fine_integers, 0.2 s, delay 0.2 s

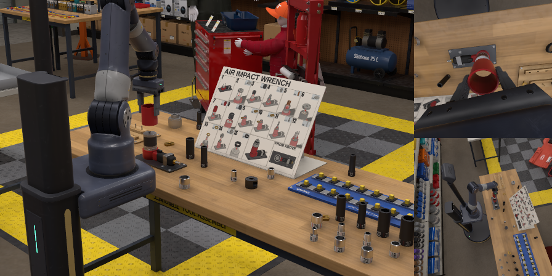R 380 188 191, 0 0 -100, -19 98 0, 59. Base. Camera -1033 -1459 833, 68 65 -33, 69 -72 0
37961,18829,19113,2986,-31235,62,5857,0,0,0

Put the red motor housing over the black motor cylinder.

37816,18794,17383,2986,-31231,69,4872,6,15,1
